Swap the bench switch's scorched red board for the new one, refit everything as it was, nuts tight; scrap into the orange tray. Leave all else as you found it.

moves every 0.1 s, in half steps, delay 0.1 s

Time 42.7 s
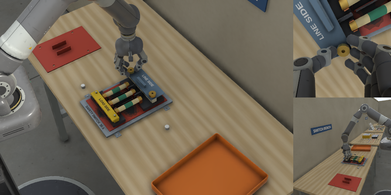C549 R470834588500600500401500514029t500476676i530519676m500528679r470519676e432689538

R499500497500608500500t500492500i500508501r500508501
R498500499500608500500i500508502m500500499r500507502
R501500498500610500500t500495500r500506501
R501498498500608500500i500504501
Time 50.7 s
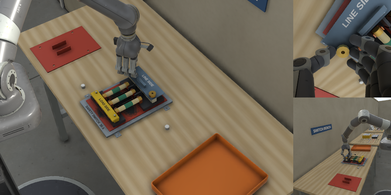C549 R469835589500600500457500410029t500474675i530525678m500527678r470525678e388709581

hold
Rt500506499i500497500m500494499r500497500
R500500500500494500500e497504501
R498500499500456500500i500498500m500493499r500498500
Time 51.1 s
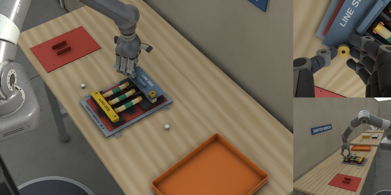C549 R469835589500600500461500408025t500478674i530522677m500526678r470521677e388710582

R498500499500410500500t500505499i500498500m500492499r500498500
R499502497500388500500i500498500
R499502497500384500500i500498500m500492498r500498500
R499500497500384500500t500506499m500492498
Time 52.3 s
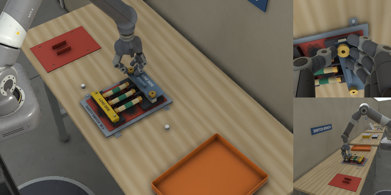C549 R468834588500600500585500552024t500478675i530519677m500525679r470518677e411690559

R503502499500386500500
R503502499500386500500
R503502499500386500500e532496469
R502502501499386502500
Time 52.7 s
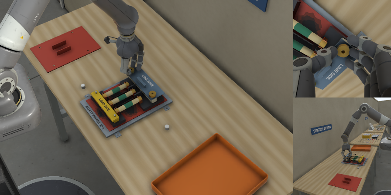C549 R469834588500600500514500599024t500478675i530518677m500525679r470518677e419688551

R502502501499384502500
R502502501500384500500
R502502501500386500500
R501502503499386502500
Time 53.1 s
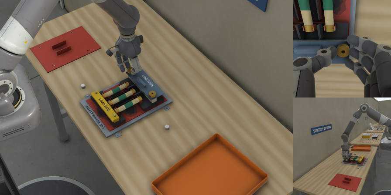C549 R469834588500600500431501573024t500478675i530518677m500525679r470518677e426688543

R501502503499386502500e529506470
R499502502502386501500
R499502502500390500500t500506499i500499500m500492498r500499500
R499500502500430500500t500502499m500497499r500499500
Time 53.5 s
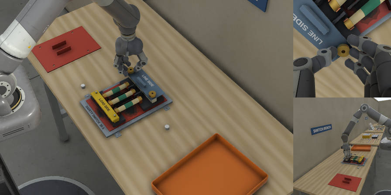C549 R470834589500600500401500488024t500478675i530518677m500526679r470518677e433690536

R500500500500482500500t500499500i500501500m500501500r500501500
R498498499500542500500t500497500i500503500m500502500r500503500
R499496497500590500500t500496500i500505500m500503500r500505500
R499496497500612500500t500496500i500505500m500504500r500505500e468490533
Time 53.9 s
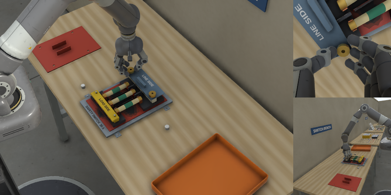C549 R470834588500600500402500518029t500476675i530520677m500528679r470520677e431689538

R499498497500616500500t500494501i500507501m500502500r500508501
R498500499500616500500i500506501m500500499r500507501
R499500497500616500500t500496501i500505501
R501498498500616500500
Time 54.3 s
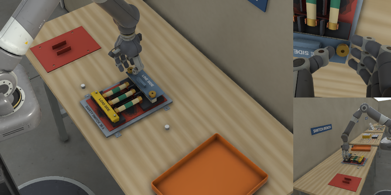C549 R469834588500600500453500588035t500471676i530527678m500529678r470527678e424688545

R498498499500616500500t500498500e464502538
R497500501500614500500r500501500
R497500501500614500500i500501500
R498500499500616500500
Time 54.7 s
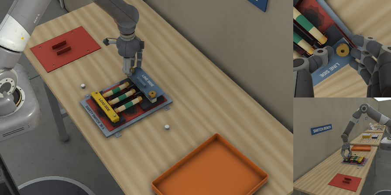C549 R469833588500600500540500592037t500469676i530528678m500529678r470528678e417688553

R498500499500616500500
R497500501500616500500
R499502502500614500500e460516543
R499502502500614500500
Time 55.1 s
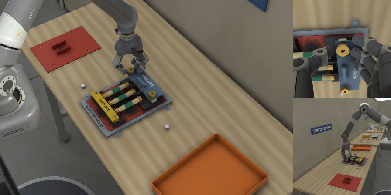C549 R469834588500600500596500526037t500469676i530529678m500529678r470529678e409691561

R499500502498614499500
R499500502498614499500
R501500503500616500500
R502502501500616500500
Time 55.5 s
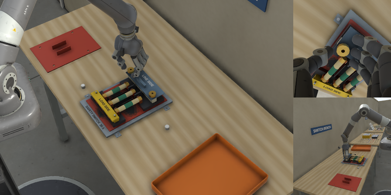C549 R469834589500600500574500432037t500469676i530529678m500529678r470529678e400696570

R502504501500614500500
R502504501501614498500
R502504501498614499500t500503500i500497500m500497500r500497500e460544537
R501502498500612500500t500510500i500490500m500490500r500490500
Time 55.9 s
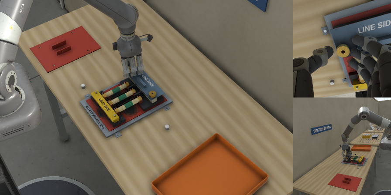C549 R469834589500600500505500400036t500469676i530529678m500529678r470528678e392704578

R503502499500608500500t500503500i500499500m500499500r500499500
R503502499500572500500t500504500i500496500r500497500
R501502503500526500500m500498499
R500500500t500505498i500496499m500495499r500496499
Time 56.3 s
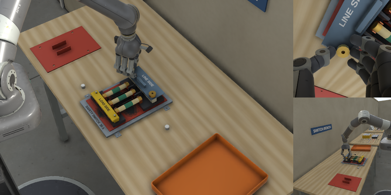C549 R469835589500600500453500412029t500475676i530524678m500527678r470524678e388710582

Rt500508498i500496499m500492499r500495499
Rt500509497i500496499r500495499
R500500500500496500500m500493498
R498500499500460500500i500497500m500492498r500497500
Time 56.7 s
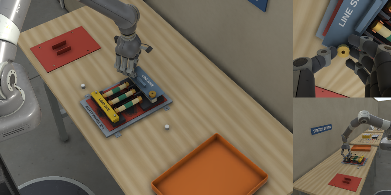C549 R469835589500600500454500411025t500478675i530519677m500526679r470519677e388710581

R498500499500416500500t500507498m500491498
R498500499500392500500
R498500499500388500500e529464472
R499500497500386500500i500499500m500490498r500499500
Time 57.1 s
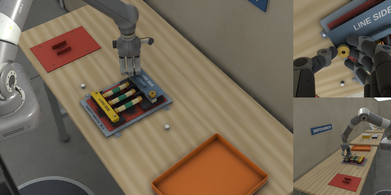C549 R469835589500600500526500403024t500478675i530517677m500526679r470517677e394702576

R499500497500386500500
R499498497500388500500
R499500497500388500500
R501500498502388501500
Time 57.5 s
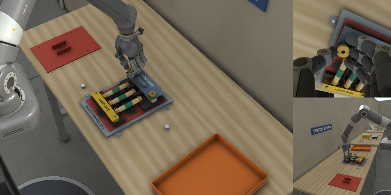C549 R468834589500600500595500468024t500478675i530517677m500525679r470516677e402695568

R501500496501388503500
R501500496500386500500e534484467
R503500499500386500500
R503500499500388500500t500509497i500499499r500499499
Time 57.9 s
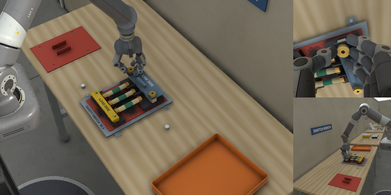C549 R468834588500600500590500543024t500478675i530517677m500525679r470516677e410691560

R503500499500388500500
R503500499500388500500
R503500499499388502500
R504500501499388502500
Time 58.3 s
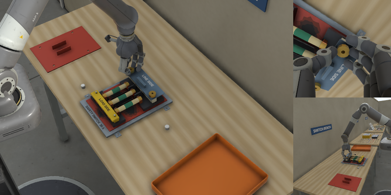C549 R469834588500600500514500599024t500478675i530516676m500525679r470515676e418688551

R504500501500388500500e529498470
R502500501500388500500
R501500503500388500500
R501500503500388500500
